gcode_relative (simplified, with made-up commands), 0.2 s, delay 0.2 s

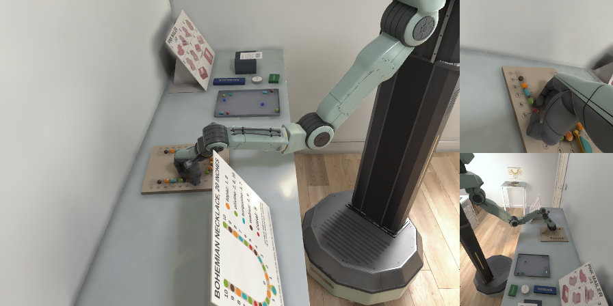R 699 -340 14, 14 1 -99, 7 -100 0, 10, tips 22 35 129, 23 76 131, 8 52 89, -13 48 79. Base. Camera 1071 451 859, -44 -62 -65, -77 63 -8

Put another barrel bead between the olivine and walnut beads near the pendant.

G91 G1 X-17.9 Y-13.1 Z14.9 A0.0 B0.7 C3.4 S7.1
M100 (index) 0.1 -2.0 -0.6
M100 (ring) -0.1 0.0 -0.6
